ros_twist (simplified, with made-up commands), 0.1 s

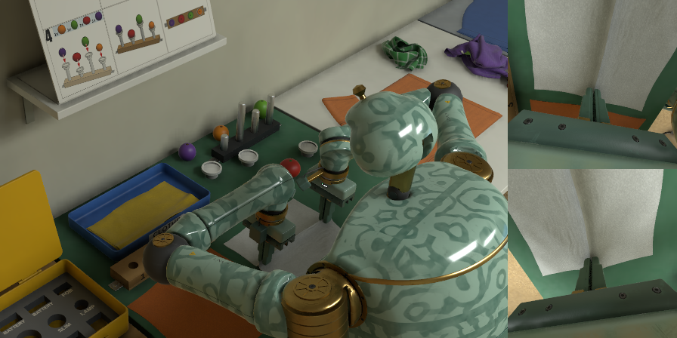R 405 -227 25, -1 0 -100, 100 -4 -1, 2. L 416 -18 25, 1 0 -100, -100 4 -1, 2. Base. Camera -288 949 1172, 49 -63 -60, -75 -66 7

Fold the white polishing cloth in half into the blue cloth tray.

right_twist: {linear: {x: 0.003, y: -0.004, z: 0.109}, angular: {x: 0.00, y: 0.00, z: 0.00}}
right_gripper: {position: 0.000}
left_twist: {linear: {x: 0.003, y: -0.004, z: 0.110}, angular: {x: 0.00, y: 0.00, z: 0.00}}
left_gripper: {position: 0.000}
cmd_vel: {linear: {x: 0.000, y: 0.000}, angular: {z: 0.00}}
